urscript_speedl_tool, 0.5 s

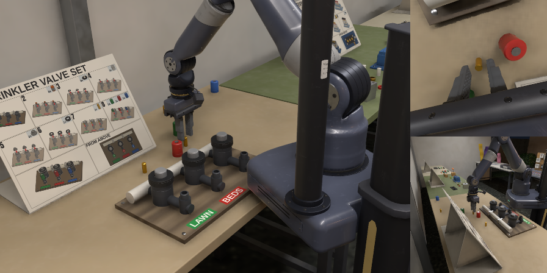R -88 605 1246, 0 100 1, -62 0 -78, 28. Base. Camera 646, -2 44 90, 100 5 0

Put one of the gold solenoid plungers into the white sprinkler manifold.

speedl(in_tool([0.000, 0.002, 0.019, 0.00, 0.00, 0.00]), a=5)
rq_move(235)
set_base([0.000, 0.000, 0.000])
